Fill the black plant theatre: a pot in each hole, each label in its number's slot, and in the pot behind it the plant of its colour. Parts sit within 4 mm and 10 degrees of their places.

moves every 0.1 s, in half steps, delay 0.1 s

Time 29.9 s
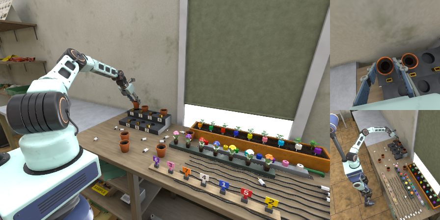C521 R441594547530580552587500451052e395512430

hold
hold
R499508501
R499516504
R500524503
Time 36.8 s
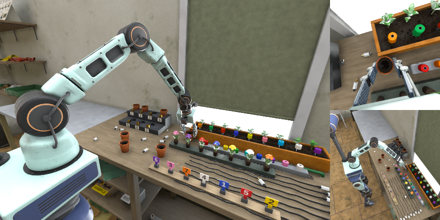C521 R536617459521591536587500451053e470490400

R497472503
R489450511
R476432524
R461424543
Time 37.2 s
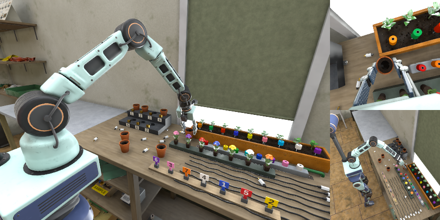C521 R535609461521591537587500451053e464485400

R447432560
R440444570
R436452574
R433458577
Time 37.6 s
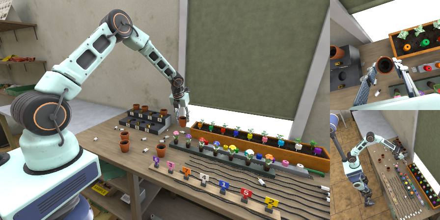C521 R523595474521591536587500451053e450480406

R432462579
R432466579e441506532
R432468576e444510532
R430468577e449514529
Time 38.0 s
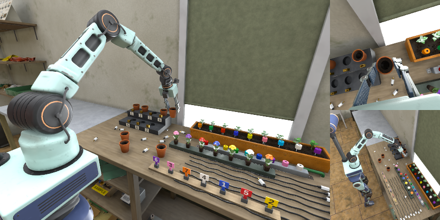C521 R511588489521591536587500450053e440480411

R432468579e454518527
R430474580e458522529
R429480582e461528532
R432494579e465538533
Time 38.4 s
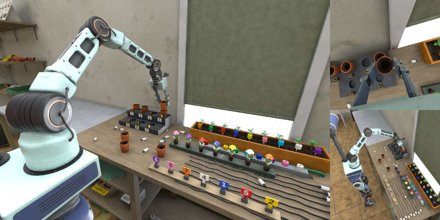C521 R493581509521591536587500450053e428486419

R432508579e471548536
R446534564
R461556546
R482556524
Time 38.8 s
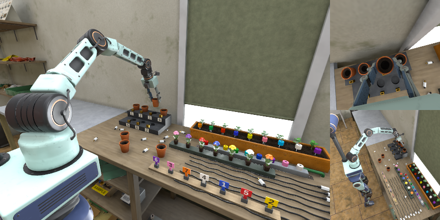C521 R481584524521591536587499450053e423495425

R494542509
R499526501
R501510499
R500502497
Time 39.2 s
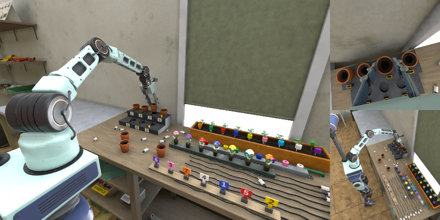C521 R478594527521591537587500451053e423501428

hold
hold
R500500500
hold
R500508500
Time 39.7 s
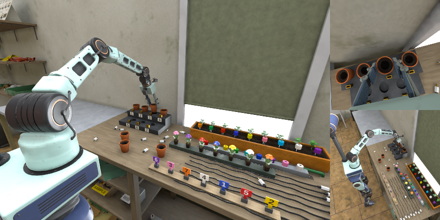C521 R478594527521591537587500451053e423501428

R500516500
R500524500
R500526500
R500522500
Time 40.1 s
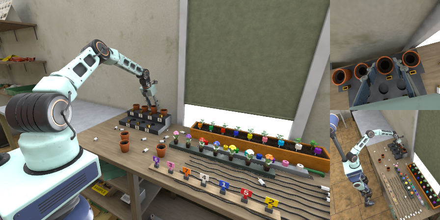C521 R478599527521591537587500451053e423503429

R500516500
R500510500
R500504500
hold
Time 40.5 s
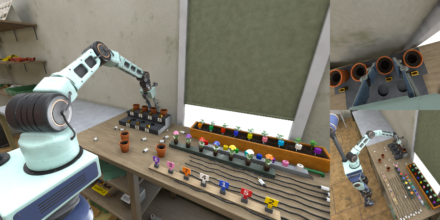C521 R478601527521591537587500451053e424504430

hold
R500504500500500500518
hold
hold
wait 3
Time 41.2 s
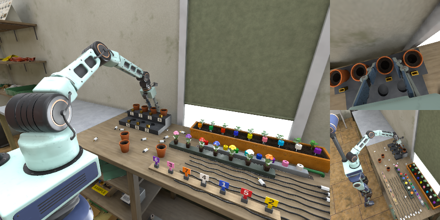C521 R478602527521591537587500451059e424505430

R500500500
hold
R500492500
R500480500
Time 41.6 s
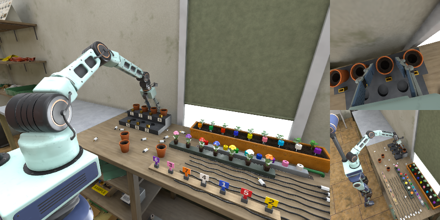C521 R478601527521591537587500451071e424504430

R494470489
R484466473
R470474451
R455488426
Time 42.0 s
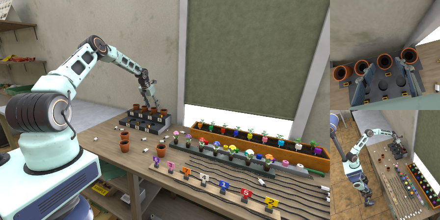C521 R476595523521590537587500451071e422499427

R445502410e456426454
R442510405e458434451
R442514402e465440450
R444516400e472446448
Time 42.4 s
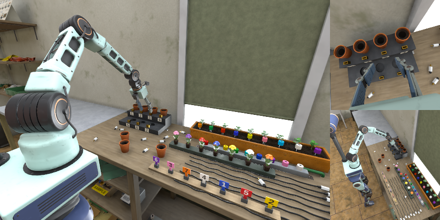C521 R462596501521590538587500451071e411479414

R444514403e477452449
R441516403e480456452
R444516403e482460452
R445516405e484466454
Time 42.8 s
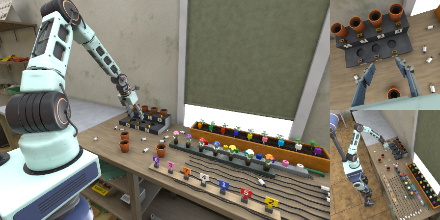C521 R451599482521590538587500451071e408471405

R444518406
R448522410
R461530431
R477536458
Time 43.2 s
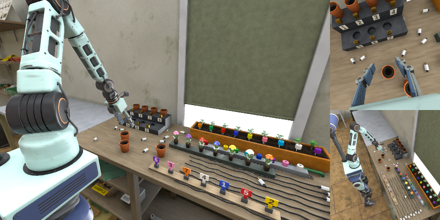C521 R438604460521590538587500451071e406464395

R490530482
R496518493
R500508500
R501502501
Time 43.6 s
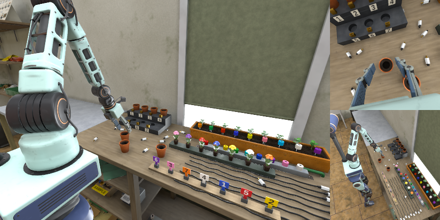C521 R437608458521590537587500451071e408465398

hold
hold
hold
hold
R500514500
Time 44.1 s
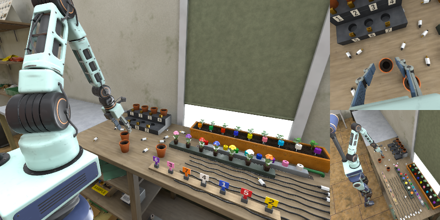C521 R437608458521591537587500451071e409465398

R501526501
R500536503
R499536501
R499526499
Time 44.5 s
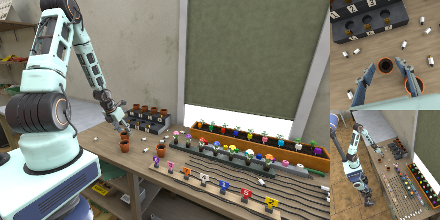C521 R437615458521591537587500451071e412469404

R500512500
hold
hold
R500500500500500500477
hold
